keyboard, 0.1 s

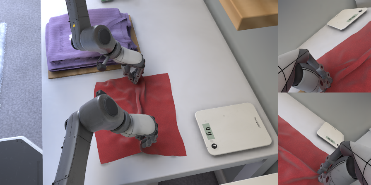R 23 809 417, 3 100 1, 99 -3 17, 0, tips 18 45 133, 25 57 136, 4 54 135, -11 52 132. L -6 832 668, 3 100 1, -99 4 -12, 0, tips 18 -49 134, 27 -54 136, 6 -44 132, -11 -51 131. Base. Camera 868, 1 81 59, 100 -2 0

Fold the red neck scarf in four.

L> r4
